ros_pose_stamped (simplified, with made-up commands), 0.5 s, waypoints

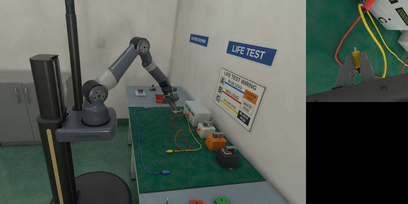R 595 181 91, 39 -24 -89, 73 -50 46, 12. Base. Camera 184 -938 665, 19 89 -40, 98 -17 8
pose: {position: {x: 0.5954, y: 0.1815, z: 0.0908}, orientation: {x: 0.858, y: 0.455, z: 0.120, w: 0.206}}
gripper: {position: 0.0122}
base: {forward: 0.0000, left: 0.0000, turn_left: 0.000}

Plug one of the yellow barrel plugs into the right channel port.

pose: {position: {x: 0.6259, y: 0.1482, z: 0.0976}, orientation: {x: 0.937, y: 0.179, z: 0.278, w: 0.113}}
gripper: {position: 0.0000}
base: {forward: 0.0002, left: -0.0001, turn_left: 0.000}
